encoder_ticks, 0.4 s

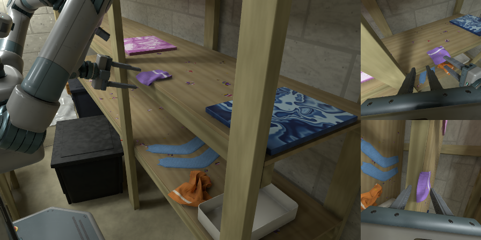R joints 145 2 -117 141 -118 89 56, 527 -24 486, 94 -8 -33, 33 -2 95, 63. L joints 147 52 -95 130 100 -71 -119, 490 156 628, 70 -31 -64, -40 -92 0, 36. Torso joints 469. Base. Camera 66 -1037 878, 49 73 -47, 83 -56 0
3693,2068,718,3653,709,3066,2680,63,3715,2638,972,3527,3184,1242,699,36,469,0,0,2048

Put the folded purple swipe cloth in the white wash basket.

3658,2068,660,3604,643,3051,2664,63,3716,2638,972,3527,3185,1242,700,36,469,0,0,2048
